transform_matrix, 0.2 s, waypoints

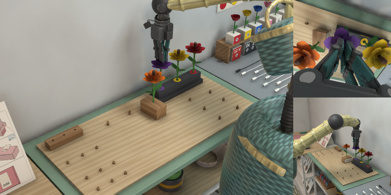R 769 -263 233, 0 0 -100, -7 -100 0, 6. Base. Camera -335 905 1126, 59 -58 -57, -70 -72 0
matrix: 0.998 -0.067 -0.002 0.769 -0.067 -0.998 0.004 -0.263 -0.002 -0.004 -1.000 0.233; gripper: 0.006
base: 0.000 0.000 0.000

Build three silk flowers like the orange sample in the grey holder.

matrix: 0.998 -0.065 0.002 0.769 -0.065 -0.998 0.000 -0.262 0.002 0.000 -1.000 0.232; gripper: 0.026
base: -0.001 0.000 -0.001
